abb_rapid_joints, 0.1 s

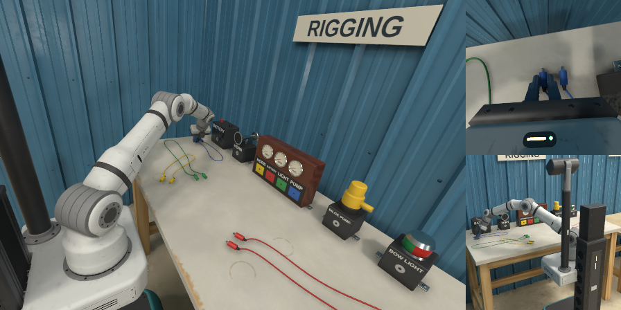R joints -39 55 57 31 49 -64, 613 566 16, 3 53 -85, 100 -6 0, 14. Torso joints 357. Base. Camera 81 -526 497, 55 72 -42, 82 -55 13
MoveAbsJ [-39.3,54.7,57.2,31.0,49.4,-63.6], vmax, fine, tool0;
g_MoveTo 13.6;
Set_torso [357.3];
Set_base [0.0,0.0,0.0];

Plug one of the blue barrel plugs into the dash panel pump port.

MoveAbsJ [-39.2,53.0,58.2,30.5,49.4,-62.3], vmax, fine, tool0;
g_MoveTo 0.0;
